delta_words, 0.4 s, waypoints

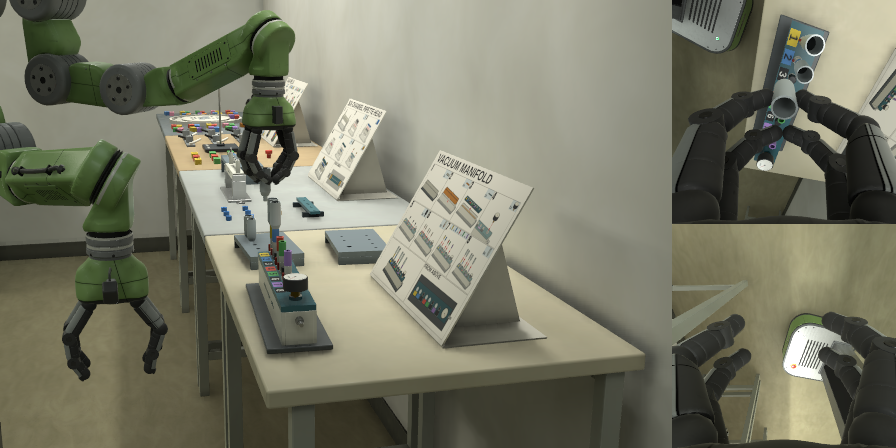R -292 449 1075, 0 100 0, -97 0 -25, 68, tips 18 -42 146, 18 42 146, -18 42 146, -18 -42 147. L -123 287 1564, -1 100 1, 89 1 45, 16, tips 18 16 147, 18 -16 147, -18 -9 143, -18 7 144. Base. Camera 1384, 0 23 97, 100 0 0

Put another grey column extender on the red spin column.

R right 0 open 1t500500500i500501500m500500500r500499500 L right 30 down 30 near 47 tipaway 0 close 15t500494497i500510497m500500500r500500500 B500500500
